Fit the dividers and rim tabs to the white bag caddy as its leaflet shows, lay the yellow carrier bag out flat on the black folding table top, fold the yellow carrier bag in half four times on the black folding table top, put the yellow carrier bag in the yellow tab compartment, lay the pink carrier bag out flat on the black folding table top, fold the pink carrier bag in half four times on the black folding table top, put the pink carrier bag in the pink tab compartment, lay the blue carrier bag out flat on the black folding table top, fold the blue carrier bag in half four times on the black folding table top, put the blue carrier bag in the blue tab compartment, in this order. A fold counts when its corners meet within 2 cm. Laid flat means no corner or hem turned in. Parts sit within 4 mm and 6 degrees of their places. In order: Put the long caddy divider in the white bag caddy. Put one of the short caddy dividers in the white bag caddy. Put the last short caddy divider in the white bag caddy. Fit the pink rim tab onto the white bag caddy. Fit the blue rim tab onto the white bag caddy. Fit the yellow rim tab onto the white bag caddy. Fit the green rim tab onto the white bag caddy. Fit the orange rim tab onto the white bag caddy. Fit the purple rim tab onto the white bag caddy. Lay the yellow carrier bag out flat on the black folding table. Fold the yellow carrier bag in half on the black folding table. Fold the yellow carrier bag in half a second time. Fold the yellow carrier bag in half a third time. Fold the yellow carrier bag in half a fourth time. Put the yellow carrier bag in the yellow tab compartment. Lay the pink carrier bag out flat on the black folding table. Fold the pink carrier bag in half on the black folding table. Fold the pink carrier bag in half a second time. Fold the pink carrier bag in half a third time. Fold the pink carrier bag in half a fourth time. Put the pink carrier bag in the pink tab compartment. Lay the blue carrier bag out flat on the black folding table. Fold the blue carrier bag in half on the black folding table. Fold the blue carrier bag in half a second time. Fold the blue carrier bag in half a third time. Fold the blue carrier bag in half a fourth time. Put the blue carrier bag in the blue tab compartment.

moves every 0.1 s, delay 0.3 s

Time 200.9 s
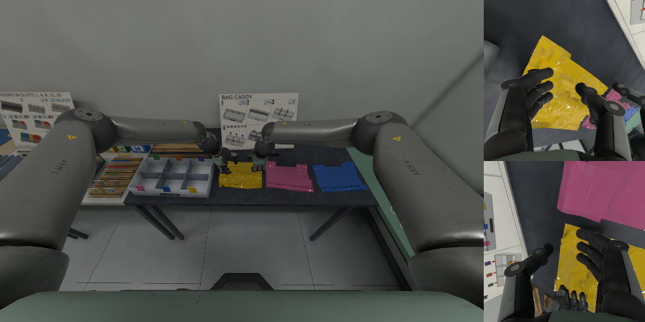C548 R515659391491591542520542412037t500473645i523527647m500528647r477527647e574556323 L484660384536590524576457549036t500527645i523474647m500474647r477474647e414554319 E500549

R490501500500485500500 L497502484500485500500i500499500m500499500
R490501500500485500500m500499500 L498502484500484500500
R490500500500484501500r500502501 L498501484499484500500
R489500499500484501500 L499501484500484500500
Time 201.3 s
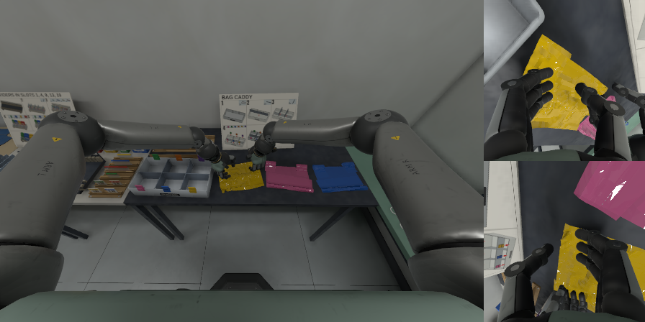C548 R510659392482591538540542419036t500473645i523525647m500527647r477526647e574556324 L481660378530590531563457565036t500527645i523474647m500474647r477474647e409554317 E500549

R490500499501484500500 L500501485500485500500
R489500498501484500500r500502500 L500501484500484500500
R489501497500485500500 L501501484500484501500
R488500497500485500500 L502501484500485501500
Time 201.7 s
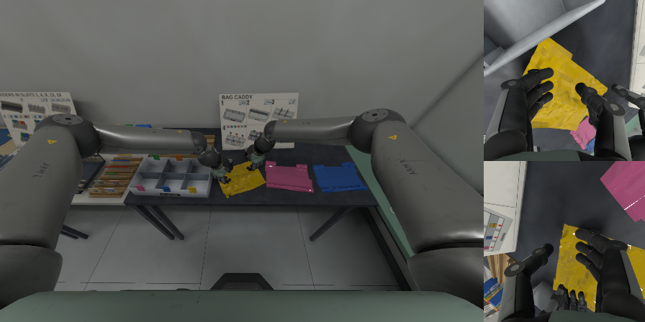C548 R505659392474591533557542430035t500473645i523525647m500526647r477526647e572555324 L481660372522590537546457578035t500527645i523474647m500475647r477474647e407556316 E500549

R488500496500484500500 L502501485500485500500r500499500
R487500495500484501500 L502501485500484500500
R487501495500485500500 L501501486500484500500
R486501494500485500500 L501501485500485500500r500499501
